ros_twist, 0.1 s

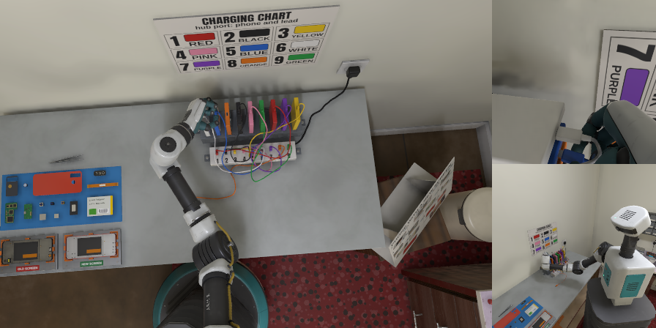R 474 -604 998, -43 -68 -59, 79 -61 12, 0, tips 15 36 105, 19 56 108, 7 45 63, -10 43 56, -22 42 51. Base. Camera 166 -430 2091, 13 -11 -99, -70 -71 -1

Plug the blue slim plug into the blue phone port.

twist: {linear: {x: 0.001, y: 0.002, z: -0.008}, angular: {x: 0.03, y: 0.01, z: 0.11}}
gripper: {position: 0.000}
thumb: {thumb_x: 0.000, thumb_y: 0.000, thumb_z: 0.000}
index: {index_x: 0.000, index_y: 0.000, index_z: 0.000}
middle: {middle_x: 0.000, middle_y: 0.000, middle_z: 0.000}
ring: {ring_x: 0.000, ring_y: 0.000, ring_z: 0.000}
little: {little_x: 0.000, little_y: 0.000, little_z: 0.000}
cmd_vel: {linear: {x: 0.000, y: 0.000}, angular: {z: 0.00}}
